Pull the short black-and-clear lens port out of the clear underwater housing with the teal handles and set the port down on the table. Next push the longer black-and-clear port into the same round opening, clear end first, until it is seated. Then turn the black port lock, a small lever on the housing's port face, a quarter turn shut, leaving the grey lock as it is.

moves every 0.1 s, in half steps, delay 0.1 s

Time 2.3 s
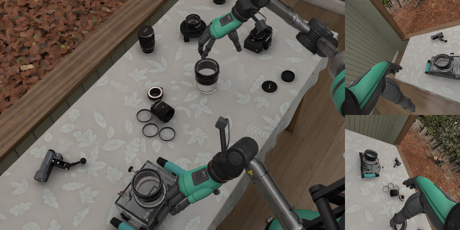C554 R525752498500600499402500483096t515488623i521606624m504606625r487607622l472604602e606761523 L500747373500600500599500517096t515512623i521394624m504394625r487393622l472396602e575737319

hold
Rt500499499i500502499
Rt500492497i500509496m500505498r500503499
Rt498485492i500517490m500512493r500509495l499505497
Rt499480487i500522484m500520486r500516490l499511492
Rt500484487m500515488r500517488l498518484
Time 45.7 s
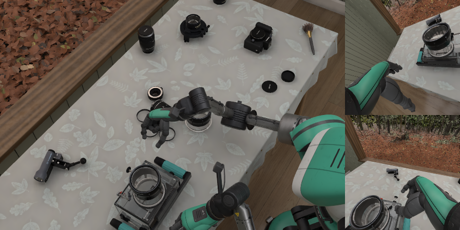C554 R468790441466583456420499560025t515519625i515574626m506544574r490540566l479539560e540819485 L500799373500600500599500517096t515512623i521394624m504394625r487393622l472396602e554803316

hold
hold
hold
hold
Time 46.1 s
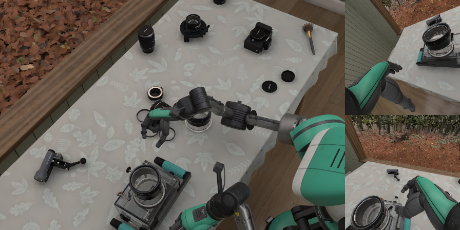C554 R468790441466583456420499560025t515519625i515574626m506544574r490540566l479539560e540819484 L500799373500600500599500517096t515512623i521394624m504394625r487393622l472396602e554803316

hold
hold
hold
hold
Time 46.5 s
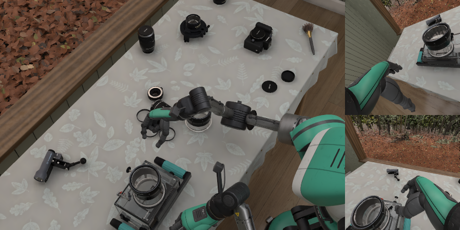C554 R468790441466583456420499560025t515519625i515574626m506544574r490540566l479539560e540819484 L500799373500600500599500517096t515512623i521394624m504394625r487393622l472396602e554803316

hold
hold
hold
hold
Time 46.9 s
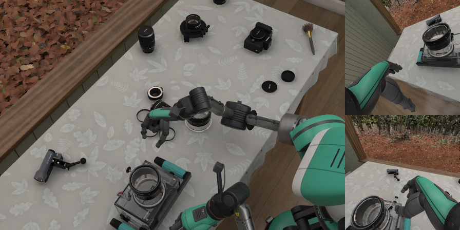C554 R468790441466583456420499560025t515519625i515574626m506544574r490540566l479539560e540819484 L500799373500600500599500517096t515512623i521394624m504394625r487393622l472396602e554803316

done
